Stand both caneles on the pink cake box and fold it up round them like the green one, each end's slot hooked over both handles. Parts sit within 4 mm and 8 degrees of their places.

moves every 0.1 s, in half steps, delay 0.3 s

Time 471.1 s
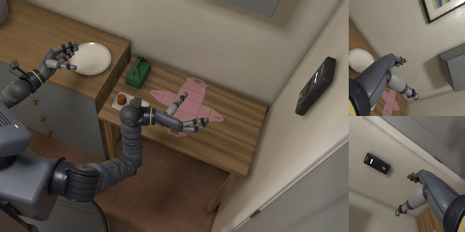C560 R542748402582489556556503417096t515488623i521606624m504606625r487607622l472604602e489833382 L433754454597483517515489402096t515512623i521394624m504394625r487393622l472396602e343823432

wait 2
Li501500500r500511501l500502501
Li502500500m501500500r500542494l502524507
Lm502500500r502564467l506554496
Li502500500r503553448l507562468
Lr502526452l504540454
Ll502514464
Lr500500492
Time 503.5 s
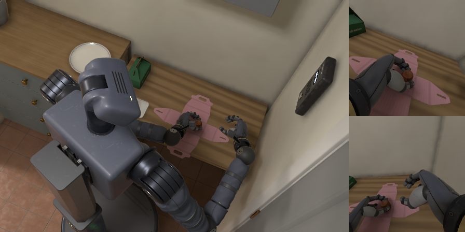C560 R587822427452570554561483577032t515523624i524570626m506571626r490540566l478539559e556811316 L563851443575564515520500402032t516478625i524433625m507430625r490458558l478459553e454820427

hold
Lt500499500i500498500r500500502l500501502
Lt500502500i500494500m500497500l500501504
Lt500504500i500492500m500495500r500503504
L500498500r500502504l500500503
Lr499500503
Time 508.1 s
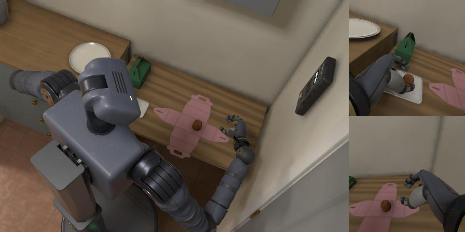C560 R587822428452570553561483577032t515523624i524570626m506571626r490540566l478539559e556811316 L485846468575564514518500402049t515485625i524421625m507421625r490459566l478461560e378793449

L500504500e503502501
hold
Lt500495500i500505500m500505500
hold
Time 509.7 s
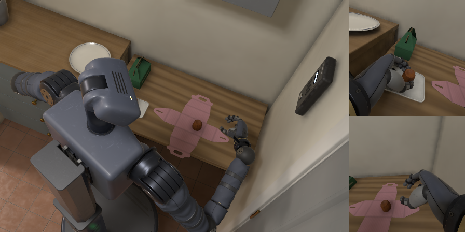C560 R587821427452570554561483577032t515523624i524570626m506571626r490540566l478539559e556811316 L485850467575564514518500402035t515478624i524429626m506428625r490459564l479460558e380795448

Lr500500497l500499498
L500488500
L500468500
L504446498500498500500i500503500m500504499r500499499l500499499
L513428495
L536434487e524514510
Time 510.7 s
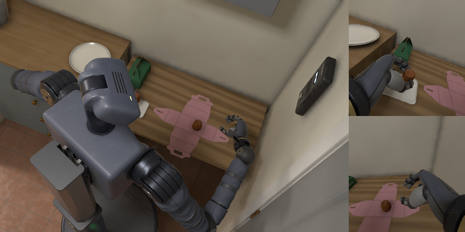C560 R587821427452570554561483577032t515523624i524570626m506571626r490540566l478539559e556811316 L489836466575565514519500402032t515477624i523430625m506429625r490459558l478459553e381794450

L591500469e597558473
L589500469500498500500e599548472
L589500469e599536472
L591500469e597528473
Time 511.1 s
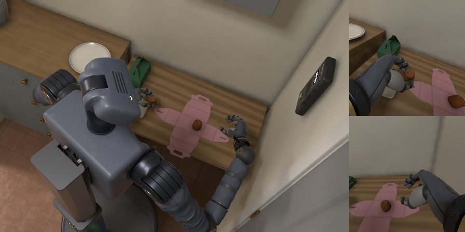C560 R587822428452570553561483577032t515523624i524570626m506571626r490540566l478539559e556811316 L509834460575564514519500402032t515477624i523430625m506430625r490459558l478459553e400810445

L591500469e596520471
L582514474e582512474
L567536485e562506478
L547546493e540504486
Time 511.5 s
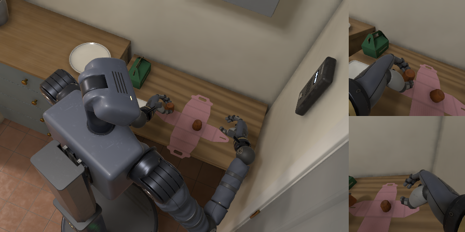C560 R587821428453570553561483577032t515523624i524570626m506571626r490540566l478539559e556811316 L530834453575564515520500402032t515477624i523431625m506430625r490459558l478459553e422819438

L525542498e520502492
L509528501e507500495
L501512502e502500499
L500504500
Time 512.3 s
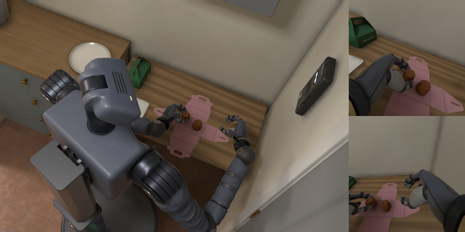C560 R587822427452570554561483577032t515523624i524570626m506571626r490540566l478539559e556811316 L546845449575564515520500402032t515477624i523431625m506430625r490459558l478459553e437821433

L503522492
L503522492
L500516496
L499514498
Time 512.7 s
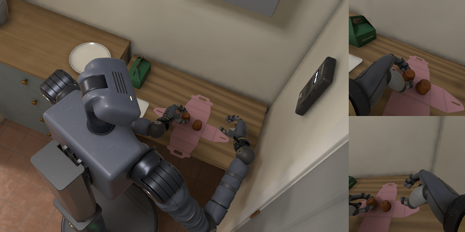C560 R587822428452570554561483577032t515523624i524570626m506571626r490540566l478539559e556811316 L547847448575564515520500402032t515477624i523431625m506430625r490459558l478459553e438821433

L500512500t501495499
L500508500t500498500i500501500m500501500
Lt500501500i500499500m500499500
Lt500502500i500498500m500498500
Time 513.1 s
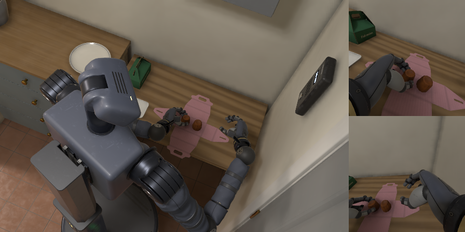C560 R587822427452570554561483577032t515523624i524570626m506571626r490540566l478539559e556811316 L547851447575564515520500402032t515477624i523431625m506430625r490459558l478459553e438822431

Lt500503500i500497500m500497500
hold
hold
Li500498500r500500502l500500502
Lt500503500i500496500m500497500
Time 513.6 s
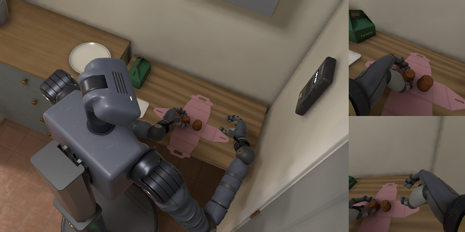C560 R587822427452570554561483577032t515523624i524570626m506571626r490540566l478539559e556811316 L547851447575564515520500402038t515480624i523428625m506427625r490459558l478459553e438822431

L500498500t500505500i500494500m500494500l501502503
Lt500505500m500495500r500500502l501502503
L500498500l500501502
Lr500500502l500500502
Lr500500502l500500502
hold
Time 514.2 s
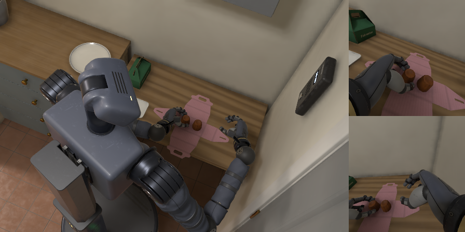C560 R587822427452570554561483577032t515523624i524570626m506571626r490540566l478539559e556811316 L547851447575564515520500402047t515484624i523422625m506422625r490459561l479460556e438822431

Lr500500502
Lr500500502
hold
Lr500501501
L500498500r500501501
L496482500
L493462499e497498508
L486442497e494496511
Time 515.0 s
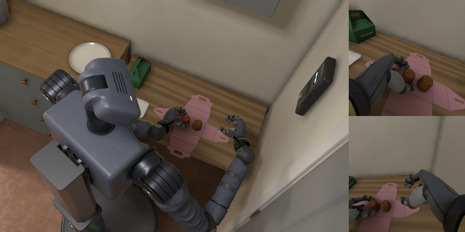C560 R587822427452570554561483577032t515523624i524570626m506571626r490540566l478539559e556811316 L547851447575564515520500402049t515486624i523421625m506421625r490459565l478461559e438822431

L481428497e493498509
L476426495e492498508
L474430494e492498508
L479446496e495498504
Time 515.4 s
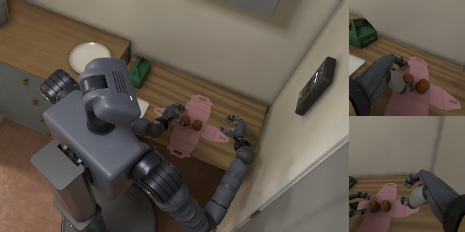C560 R587821427452570554561483577032t515523624i524570626m506571626r490540566l478539559e556811316 L545841447575564515520500402049t515486624i523421625m506421625r490460566l478461559e437821432

L484464498e497500503
L491482499
hold
hold
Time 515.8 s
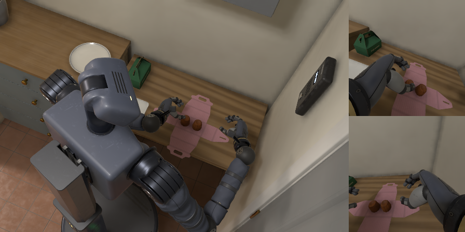C560 R587821427452570554561483577032t515523624i524570626m506571626r490540566l478539559e556811316 L540827446575565515520500402049t515486624i523421625m506421625r490460566l478461559e435821434

Li500499500
Lt500503501i499495501m500504498
Lt500511501i497487501m499521488
Lt500520500i494481500m499533469
Lt500522498i494481498m500530460
Lt501517497i495485497m501516466
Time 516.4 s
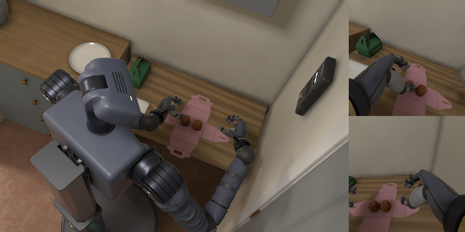C560 R587822427452570554561483577032t515523624i524570626m506571626r490540566l478539559e556811316 L539826446575564515520500402050t515486625i523420626m506422625r490460566l478461559e435821434

Li497492498m501503479
Lt500504499m501500490
Lm500500495
hold
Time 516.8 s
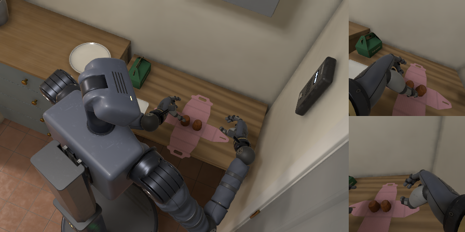C560 R587822427452570554561483577032t515523624i524570626m506571626r490540566l478539559e556811316 L539826446575564515520500402067t515509624i517398625m506456585r490460566l478461559e435821434

L501500502t500497501i500502501
L508502510502502506500
L514506518503506512500t501496501i500503501
L518508523502510514500t501500500i500501500
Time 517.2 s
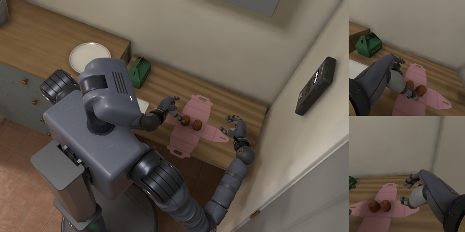C560 R587822427452570554561483577032t515523624i524570626m506571626r490540566l478539559e556811316 L539826446575564515520500402072t515513623i515394624m506457575r490460566l478461559e435821434

L519508525502510514500t500493502i500508502m500500498r500500499
L517508525502508514500t500495501i500505501m500500499r499500500
L517508525502510514500t500494501i500506501e520486526
L519506525502510514500t500499500m500500501r500500501e520486528
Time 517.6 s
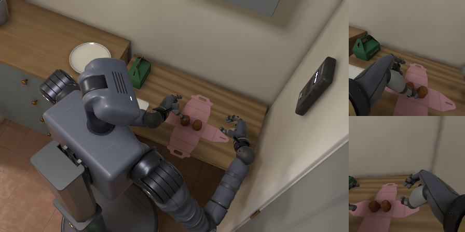C560 R587822427452570554561483577032t515523624i524570626m506571626r490540566l478539559e556811316 L542827449571570513516502401067t515509624i515397625m506457575r490460566l478461559e438820437

L519508525502508514500t500498499i500503499e521486524
L519508525500510515500t500498499i500503499
L519508525502510514500t500493500i500503500
L519508525502508514500t499496500i499505499
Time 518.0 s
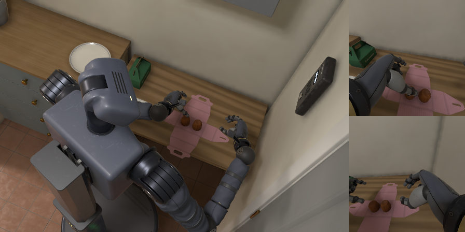C560 R587821427452570554561483577032t515523624i524570626m506571626r490540566l478539559e556811316 L546829455563577509508505400058t516503625i515404626m506457574r490460566l478461559e442817442

L518508523502510514500t500495499i500506495
L519508525502510514500t500496497i500505494
L519508525502508514500t500496495i500504492
L518508523502510514500t500496493i500503494
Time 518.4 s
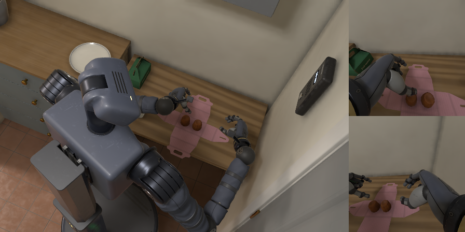C560 R587822427452570554561483577032t515523624i524570626m506571626r490540566l478539559e556811316 L550832460554584506501507400051t515499625i515408625m506457574r490460566l478461559e447814446

L519508525502510514500t500497494i500505493
L519508525502508514500t500494491i500504494
L521508524502508514500t500495496i500501500
L521508524502510514500t500494498i500503500m500500498r500500498l501500499e526478520
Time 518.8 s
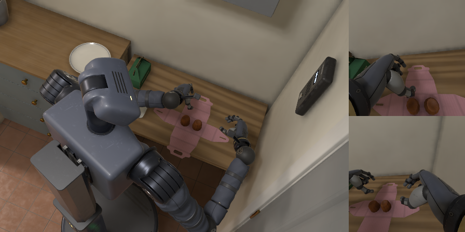C560 R587822428452570554561483577032t515523624i524570626m506571626r490540566l478539559e556811316 L554834465545589503492508401042t515493620i515416617m506457574r490460566l478461559e452811450

L518508523502510514500t501496494i501504496m500499500r499500500l501500501
L516508524502510514500i501503494m500500501r499500500
L520508522502510514500t501496494i501502495m500500501r500500501
L521508524502508514500t500498498i500502499
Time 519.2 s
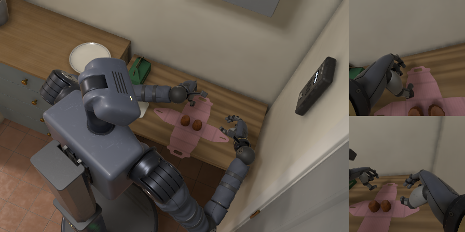C560 R587822427452570554561483577032t515523624i524570626m506571626r490540566l478539559e556811316 L558836470535594502484507402034t516487613i515419614m506457574r490460566l479461559e458807453

R498502501500498500500 L519510525502508514500t500495499i500505500
R488514507498496501500 L518510523501510513500t500495499i500505500
R476528516496492500500 L518508523501510513500i501505500
R463542526495488498500 L519508525502510514500i501505500
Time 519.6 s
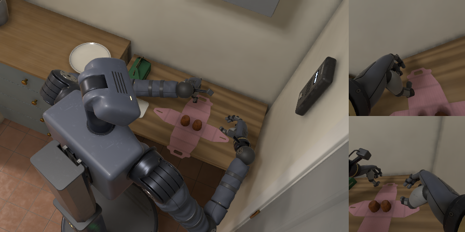C560 R587821427452570554561483577032t515523624i524570626m506571626r490540566l478539559e556811316 L562838476524597501476506403028t517482607i516423608m506456575r490460566l479461560e464803455

R453552533493486499500 L521510524504510514500t501495500i501505500
R447560535491484499500 L521512524504508514500t501492501i500505500
R447562533490484498500 L518514523502508514500t501491500i500505500
R457566527493488499500 L514530518501508513500t500495500i500505500
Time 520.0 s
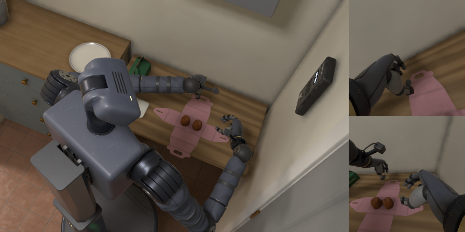C560 R582827431450571549557485581032t515523624i524570626m506571626r490540566l478539559e555812319 L566840481513599500468504405020t516478606i517430608m506456574r490460566l479461560e470798456

R473566518496492500500 L512546512501506508500t500501500
R486554508497496499500 L507548506t500501500e517490493
R496538502 L501540502t500499500e508490503
R500522500 L498524501t500500499i500502499l500500499e504492505
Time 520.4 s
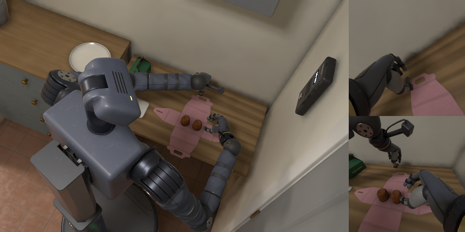C560 R571842437445575538547490588032t515523624i524570626m506571626r490540566l478539559e553815326 L569845486502600501462502408008t517469606i517435608m506457574r490460566l479461560e478793455

L500508500t501498498i501504498m500500497r500500497l500500498e502494506
R500500500 Lt500499500i500501500m500499500r500500499l500501500
Lt500497499i500503499m500500498r500500498l500500499
Lt500499501i500499501m500500502r500500501l500500501
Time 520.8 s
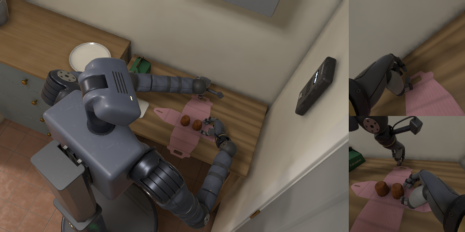C560 R570851439445575536545491589032t515523624i524570626m506571626r490540566l478539559e551816328 L570854487501600501461502408007t517469606i518437608m506457574r490460566l479461560e481791454

Lt500500501r500500501
R500502500 L500504500
R500512500 L499516498e506496498
R501524497 L501528497e509492496
R501528497 L500526500e509494496
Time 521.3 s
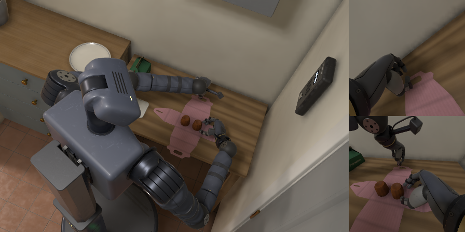C560 R570851439445575536545491589032t515523624i524570626m506571626r490540566l478539559e551816328 L570854487501600501461502408005t518467606i518439608m506457574r490460565l479461559e481790455

R500526500 L500518500e507496497
R499520498m500501500 L500512500e506494500
L501512502e506496500
L503510503e504496500
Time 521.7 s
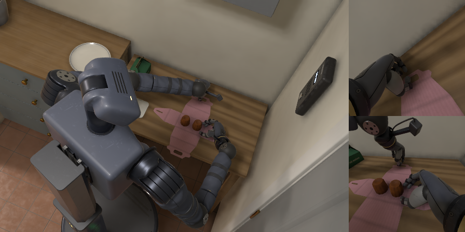C560 R570855438445575537545490589032t515523624i524570626m507570625r490540566l478539559e550816329 L570859486501600501461502408005t518468607i518438608m506457574r490460566l479461560e482789454

Rt498499501 L503506501e503496503
Rt497499501m498502502 L501506502i499499500
hold
hold
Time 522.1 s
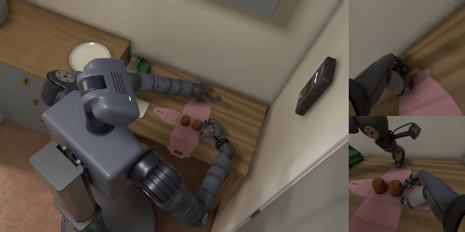C560 R570855438445575537545489588031t517524624i524570626m507570624r490540566l478539559e550816329 L570860486501600502461502408005t517468606i518439608m506457574r490460566l479461560e483788454

Rt496498501m498502502
Rt496498500 Lt500496501i500503501
Rm498502502 Lt500495500i500504500
Li500505500
Rt496498500m498503502 Lt501501500i501505500
Li501505500
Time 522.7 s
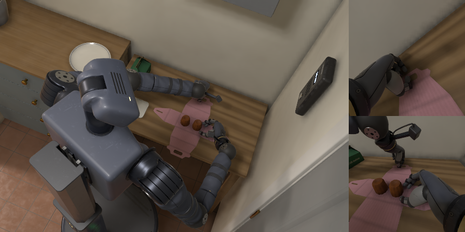C560 R570855438445575537545489588031t516524625i524570626m507570625r490540566l478539559e550816329 L570860486501600502461502408004t517467607i518439608m506457574r490460566l479461560e484788454

Rt496497500 Li501505500
R499520498 Lt500501500i500505500
Rm498504502 Lt500498499i500501499
Rt496498500 Lt500494497i500503497m500500498r500499498l500500498
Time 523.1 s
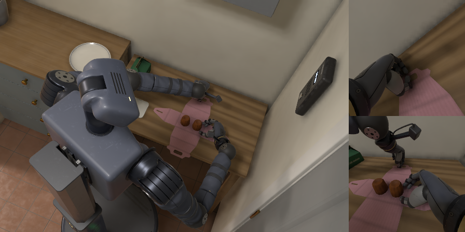C560 R570855439445575538545489588031t516524625i524570626m506569625r490540566l478539559e550816329 L570860486501600502461502408001t518467606i519445608m506457574r490460566l479461560e483788454

Rm498505502 Lt501490495i501506495m500500497r500500497l501500497
Rt496498500m499505502 Li502508495
L501498502506500500500t501491496i502509495m500500497r500500497l501499497
Rm499505502 L500490500514500496500m500500497r500500497
Rt495497500 L500480496520500492500m500500497l500500498
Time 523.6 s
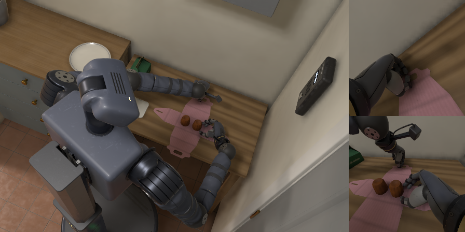C560 R570855439445575538546489588031t515523624i524570626m506569625r490540566l478539559e550816329 L570860486501600502461502408000t517466606i519445607m506457572r490460564l479461557e483788454

Rm499506503 L500472494525500487500m500500497r500500497l500500498
L498470490527502487500
Rm499507503 L497470488528502484500t500491495m500500497r500499497l500499498
L497472488527502482500
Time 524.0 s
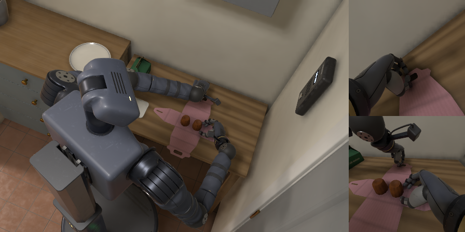C560 R570855439445575537546489588031t515523624i524570626m506569625r490540566l478539559e550816329 L570857486506599514461515409000t518466607i520446608m506456569r490460561l479460555e481789456

L496472486526504480500m500500497l500499498e479508511
Rm499508503 L496474484526504480500r499499499e479506511
L493474483525506481500
L493476483524508479500m500499498r499499499l500499499
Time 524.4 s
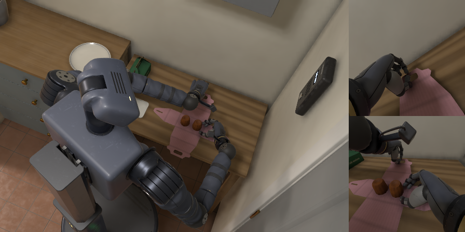C560 R570855439445575538546489588031t515523624i524570626m506569625r490540566l478539559e550816329 L569849485519592534464539415000t518465607i520446608m506456566r490459558l479459553e475792459

Rm499509503 L492476482524508479500
L492478482524508479500
L494478481523510477500m500499500r500499499
Rt494497500 L492480480522512480500e485504506
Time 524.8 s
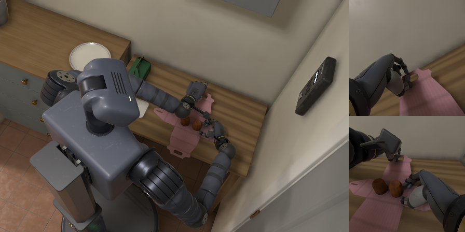C560 R570855439445575538546489588031t515523624i524570626m506569625r490540566l478539559e550817329 L568842482535579550468560427000t518466607i520446608m506456563r490458557l478458551e470794461

Rm500510503 L492482480522512480500e489502505
L492484480522512480500e490504502
L492488482519512483500
L496492484514510488500
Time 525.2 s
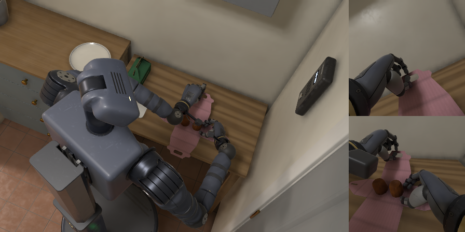C560 R570855439445575538546489588031t515523624i524570626m506569625r490540566l478539559e550816329 L566836477551562559474577441000t518466607i520446607m506455563r490457556l478458551e466796462

Rm499510503 L498494490511506491500t501493496i500507497
Lt500498499i500502499
L503502501t500501500i500499500
Rt493496500 Lt500502500i500498500
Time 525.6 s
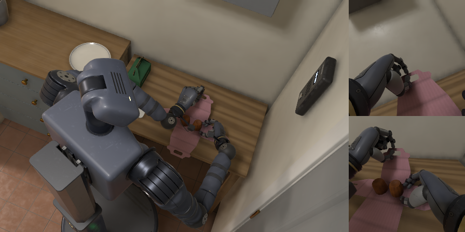C560 R570855439445575538546489588031t516524624i524570626m507570625r490540566l478539559e550816329 L565832473563547562480586454000t518466607i520446607m506455563r490457556l478458551e464796462

Lt500504501i500496500
L503502503500500500500t500507500i499490500m500501505r500502503l500501501
Lt500504500i498491500m500501506r500502506l501502505
Rt493495500m499510503 Lt500502499m500500506r500501505l500502504
